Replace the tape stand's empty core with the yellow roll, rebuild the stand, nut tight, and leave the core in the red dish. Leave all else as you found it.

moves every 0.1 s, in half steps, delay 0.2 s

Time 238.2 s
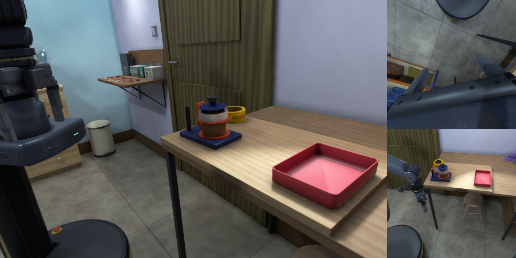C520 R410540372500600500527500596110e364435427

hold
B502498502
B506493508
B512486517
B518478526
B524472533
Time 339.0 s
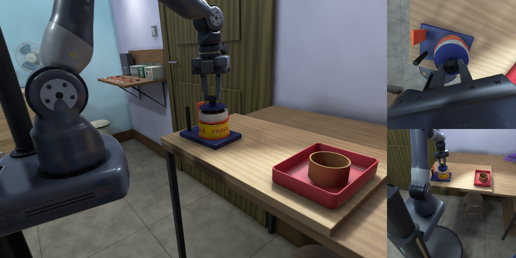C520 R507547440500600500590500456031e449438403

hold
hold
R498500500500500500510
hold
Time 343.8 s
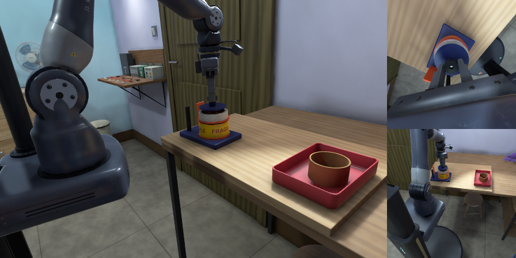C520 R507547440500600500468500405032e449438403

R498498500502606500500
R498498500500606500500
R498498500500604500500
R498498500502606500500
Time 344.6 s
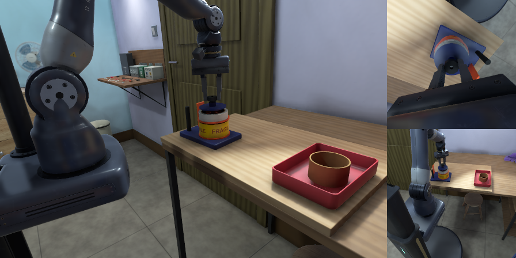C520 R507547440500600500404500526032e450438403

R498498500500608500500
R498498500500608500500
R498498500500606500500
R498498500500606500500
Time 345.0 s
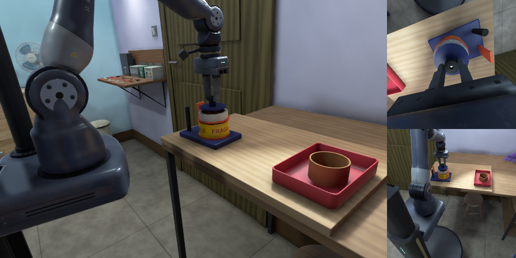C520 R507547440500600500452500588032e450438403

R498498500500606500500
R498498500500606500500
R498498500500606500500
R498498500500606500500
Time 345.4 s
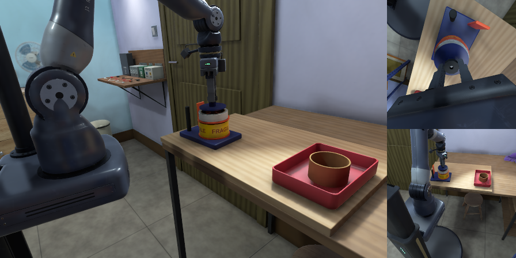C520 R507547440500600500530500595032e450438403

R498498500500606500500
R498498500500604500500
R498498500500606500500
R498498500500608500500
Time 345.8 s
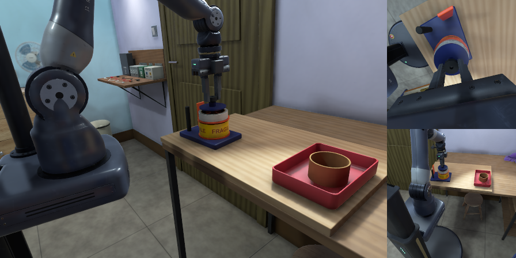C520 R507547440500600500590500543032e449438403

R498498500500606500500
R498498500500606500500
R498498500500598500500
R498498500500560500500
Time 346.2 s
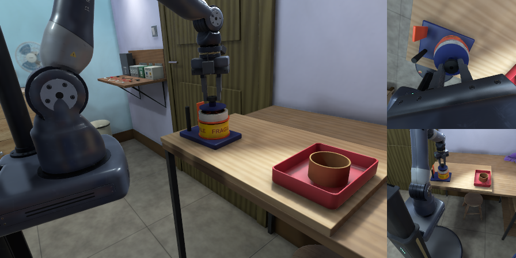C520 R507547440500600500590500455032e449438403

R498498500500520500500
R498498500500504500500
hold
R498498500500500500510
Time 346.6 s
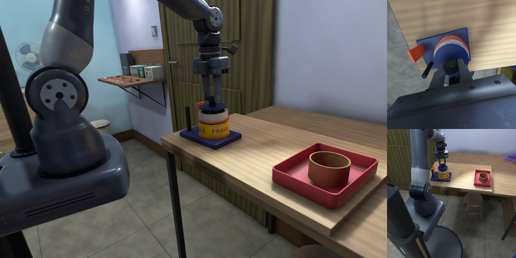C520 R507547440500600500567500426032e449438403

hold
hold
hold
R500500498500492500500
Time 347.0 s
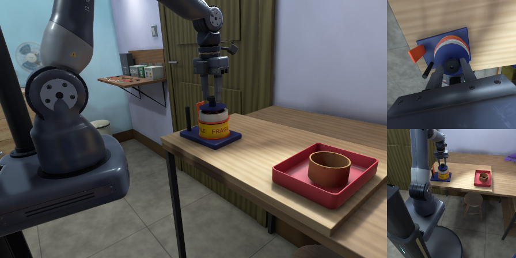C520 R507547440500600500567500426042e449438403

R500500498500454500500
R500498498500416500500
R498498498500398500500
R498500498500396500500
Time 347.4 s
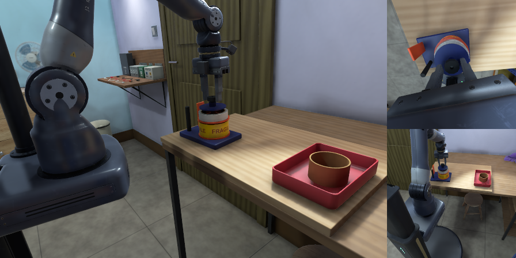C520 R507547440500600500577500436042e449438403

R498500500500396500500
R500498500500394500500
R500498498500396500500
R500500498500396500500
